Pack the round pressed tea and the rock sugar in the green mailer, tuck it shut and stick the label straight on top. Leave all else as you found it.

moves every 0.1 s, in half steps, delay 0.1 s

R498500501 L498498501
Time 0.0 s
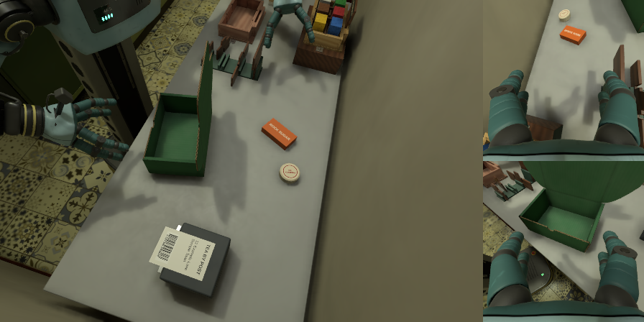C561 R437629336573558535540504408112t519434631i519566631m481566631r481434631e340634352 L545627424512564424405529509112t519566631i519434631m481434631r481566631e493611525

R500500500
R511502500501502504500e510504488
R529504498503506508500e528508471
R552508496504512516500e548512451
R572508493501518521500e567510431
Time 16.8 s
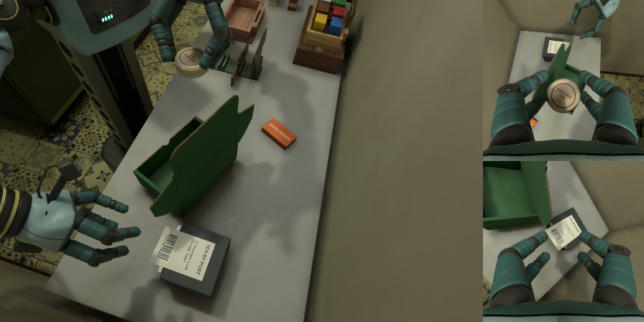C561 R460612275566574510556460427045t519469631i519531631m481531631r481470631e374611313 L481576333487578439403501522042t519529631i519471631m481467631r481533631e507575428

L429602456501534502500r500474493
L438614452501532502500m500527493
L449624454501530502500m500527492r500473492
L460630461500528500500m500528492
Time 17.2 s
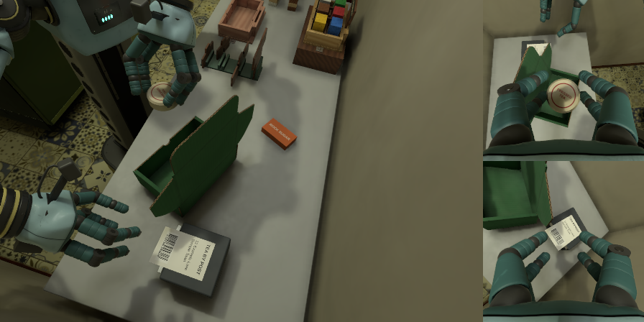C561 R460612275566574510556460427045t519469631i519531631m481531631r481470631e374611313 L469592325475578443408500540042t519529631i519471631m481467631r481533631e504584422

L474636469500524500500r500472492
L485638476498522501500m500529492
L496638484498520501500m500530491r500471491
L503632490498518501500
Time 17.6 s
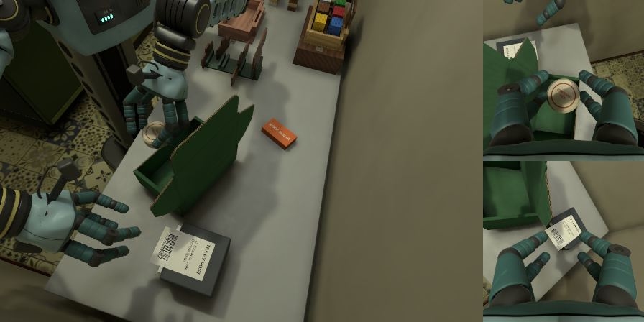C561 R460612275566574510556460427045t519469631i519531631m481531631r481470631e374611313 L465614320467578447415500552042t519529631i519471631m481467631r481533631e502595420

L505608496499514498500m500531491r500470491
L504578499499510498500
L503546501m500532490r500469490
hold
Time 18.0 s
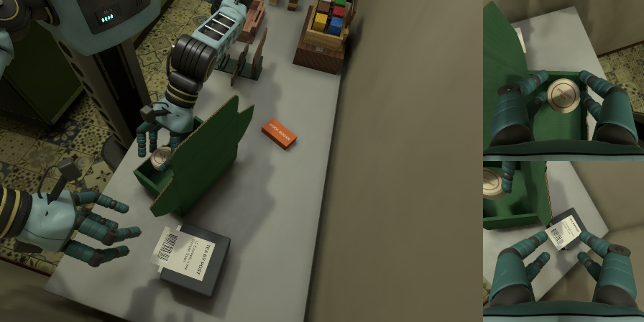C561 R460612275566574510556460427045t519469631i519531631m481531631r481470631e374611313 L465631318463578449419500559042t519529631i519471631m481468631r481533631e501602421

Lr500468490
Lm500533489r500467489
hold
Lm500534489
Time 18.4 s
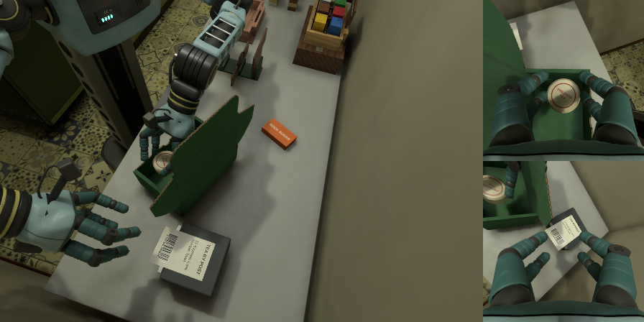C561 R460612275566574510556460427045t519469631i519531631m481531631r481470631e374611313 L466632318463578449419500559042t519529631i519471631m481468631r481533631e501603421

L499500503r500466488
L501506502m500535488
L503518501r500465488
L506536498
L508556497m500536487r500464487
L509568495
